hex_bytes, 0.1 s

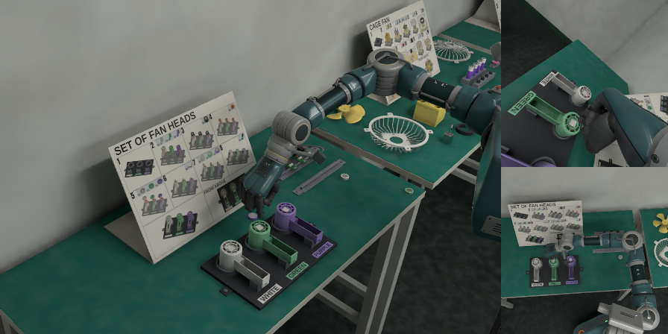R 93 926 1131, -1 100 0, -66 0 -76, 0, tips 21 44 80, 17 48 125, 6 43 74, -10 40 67, -22 39 60. Base. Camera 1035, 4 57 82, 100 -7 0

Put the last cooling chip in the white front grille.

7DB7FD834800800800FFF800800800800800800800800800800800800800800800800800800
